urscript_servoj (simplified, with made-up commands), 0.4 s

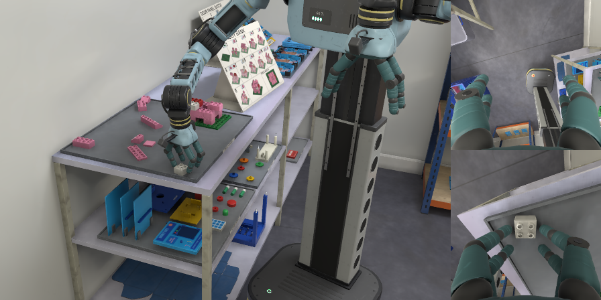R joints 12 45 -35 92 48 -85 117, 383 -307 32, -13 0 -99, -2 -100 0, 41, tips 19 -29 131, 19 29 131, -19 28 131, -19 -29 131. L joints 106 49 -94 92 -79 98 -47, 505 236 410, 0 0 -100, 0 -100 0, 112, tips 19 66 131, 19 -66 131, -19 -66 131, -19 66 131. Torso joints 840. Base. Camera 1358 523 728, -73 -51 -45, -58 81 2
right: servoj([0.2093, 0.7845, -0.6073, 1.6037, 0.8346, -1.4814, 2.0377])
right: rq_move(161)
right: set_thumb([0.019, -0.029, 0.131])
right: set_index([0.019, 0.029, 0.131])
right: set_middle([-0.019, 0.028, 0.131])
right: set_ring([-0.019, -0.029, 0.131])
left: servoj([1.8563, 0.8477, -1.6394, 1.5978, -1.3774, 1.7101, -0.8125])
left: rq_move(0)
left: set_thumb([0.019, 0.066, 0.131])
left: set_index([0.019, -0.066, 0.131])
left: set_middle([-0.019, -0.066, 0.131])
left: set_ring([-0.019, 0.066, 0.131])
set_torso([0.840])
set_base([0.000, 0.000, 0.0000])

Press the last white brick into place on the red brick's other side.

right: servoj([0.2100, 0.7829, -0.6079, 1.6020, 0.8318, -1.4785, 2.0374])
right: rq_move(201)
right: set_thumb([0.019, -0.018, 0.131])
right: set_index([0.019, 0.017, 0.131])
right: set_middle([-0.019, 0.016, 0.131])
right: set_ring([-0.019, -0.017, 0.131])
set_base([0.000, 0.000, -0.0004])
